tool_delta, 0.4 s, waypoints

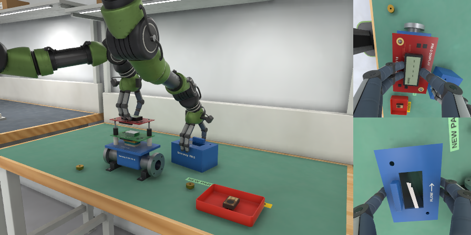R 73 322 1012, 0 100 0, -67 0 -74, 99, tips 0 -58 146, 12 58 147, -12 58 147. L -160 191 944, 0 100 0, 53 0 85, 29, tips 0 23 145, 12 -23 146, -12 -23 146. Base. Camera 404, 0 21 98, 100 0 0

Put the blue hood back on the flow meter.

R500500500500500500483t500519500i500485501m500487501 L500499507500500500485t500487496i500512496m500512497 B500500500
